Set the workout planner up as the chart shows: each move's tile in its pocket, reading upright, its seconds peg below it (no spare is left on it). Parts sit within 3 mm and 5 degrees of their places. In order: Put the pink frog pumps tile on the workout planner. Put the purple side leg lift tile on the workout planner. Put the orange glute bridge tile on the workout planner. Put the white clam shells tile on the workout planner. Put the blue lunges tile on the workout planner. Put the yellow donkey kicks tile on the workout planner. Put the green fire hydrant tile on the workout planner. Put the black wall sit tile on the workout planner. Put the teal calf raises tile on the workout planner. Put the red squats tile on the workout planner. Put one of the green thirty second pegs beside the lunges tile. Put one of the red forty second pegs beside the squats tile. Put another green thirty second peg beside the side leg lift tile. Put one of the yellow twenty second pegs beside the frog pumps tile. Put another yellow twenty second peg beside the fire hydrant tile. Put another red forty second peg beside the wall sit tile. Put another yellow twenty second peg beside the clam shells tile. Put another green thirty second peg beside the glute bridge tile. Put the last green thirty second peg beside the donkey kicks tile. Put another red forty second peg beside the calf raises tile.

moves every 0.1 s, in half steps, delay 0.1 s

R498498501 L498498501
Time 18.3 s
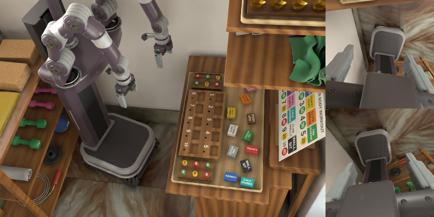C554 R427850518501600500455500411094e397729524 L470848573501600500455500411094e438731593

R496492495 L500492500499502498500
R494484490 L503480500497502497500
R485466471 L510456502495508491500
R475446447 L518430503491514484500
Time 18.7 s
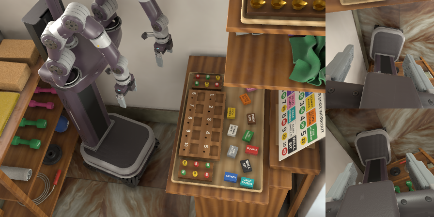C554 R426846515501600500455500411094e394727523 L471843573504600498453500412094e435729595

R465444427 L527412503486520478500
R460462415 L531404502483522475500
R459480408 L531402502482522476500
R461492407 L531406502483520478500
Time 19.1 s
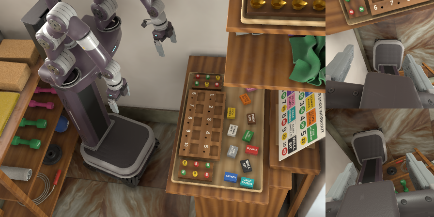C554 R418838498501600500455501411094e384723518 L477824574519597485440500420094e422720606

R461498407 L524424500487516485500
R461500407498500501500 L514450501492510491500
R462500411 L506474500496506495500
R463500418 L500490500
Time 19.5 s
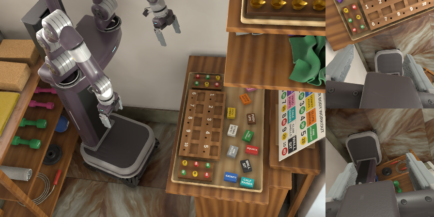C554 R411838479501600501455501411094e382725509 L481813574526594477434500425094e415718611

R470498436 L498496501
R481498460
R490498482
R496500495498500501500
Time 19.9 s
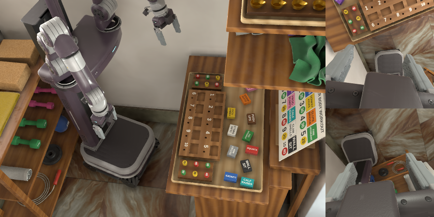C554 R407838469501600500455501411094e380726504 L481812574526594477433500425094e415718611

hold
R498498501
hold
hold
hold
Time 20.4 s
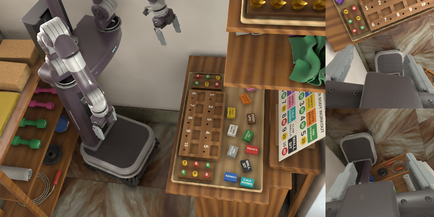C554 R406838469500600500455500411094e380726504 L481812574525594477433500425094e415718611

R498496504 L497498503
hold
hold
hold
B501500501
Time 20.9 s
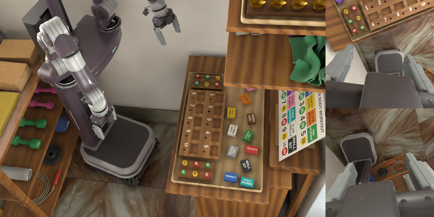C554 R406837470500600500455500411094e380726504 L481812574525594477433500425094e415718611

B507498504
B518494511
B531490519
B542487526
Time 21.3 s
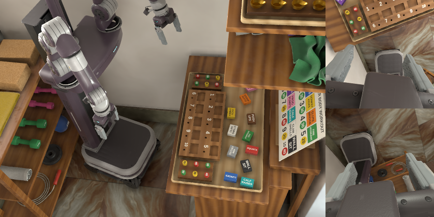C554 R413837467501600499458500409094e388726500 L485812574527594477436500423094e419718607

B551484531
B558482535
B563481539
B565481540
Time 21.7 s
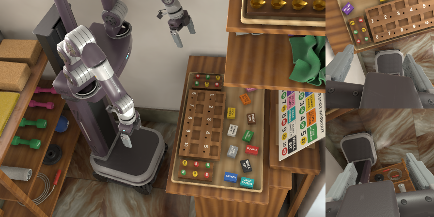C554 R444838455500600500467500406094e413726486 L504812568528594481444500417094e434718596

B564481539
B560482537
R497498503 B554484534
B546486529
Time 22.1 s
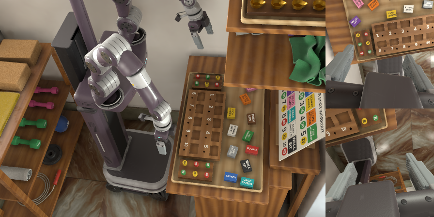C554 R477838446500600500477500403094e443726474 L525813565530594484453500412094e452718586

L492496507 B536489522
B524492515
B511496507
hold
